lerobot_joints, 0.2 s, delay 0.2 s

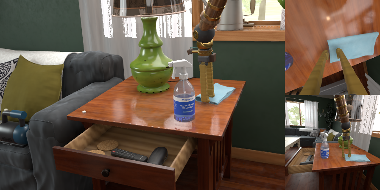R joints -40 48 92 -10 36 -30, 777 604 664, 13 -3 -99, 97 -20 13, 38. Camera -645 274 1188, 85 41 -33, 41 -91 -7
{"j1.pos": -40.5, "j2.pos": 47.8, "j3.pos": 92.0, "j4.pos": -10.0, "j5.pos": 36.0, "j6.pos": -30.2, "grip.pos": 27}

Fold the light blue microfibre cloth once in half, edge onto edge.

{"j1.pos": -40.4, "j2.pos": 48.6, "j3.pos": 91.9, "j4.pos": -9.8, "j5.pos": 35.5, "j6.pos": -30.4, "grip.pos": 0}
